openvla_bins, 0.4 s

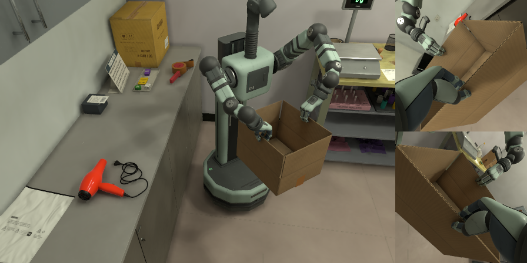R 275 31 1305, 5 77 64, 87 -35 36, 0, tips 13 31 104, 17 43 105, 3 43 104, -10 42 103. L 498 -63 1401, 4 76 65, 87 -35 35, 0, tips 14 -32 104, 18 -43 106, 4 -44 105, -11 -44 102. Base. Camera 1895, -4 -76 -64

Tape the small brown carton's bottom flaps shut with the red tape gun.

127 107 110 128 128 128 0 128 128 128 128 128 128 128 128 128 128 128 128 127 107 110 128 128 128 0 128 128 128 128 128 128 128 128 128 128 128 128 128 128 128
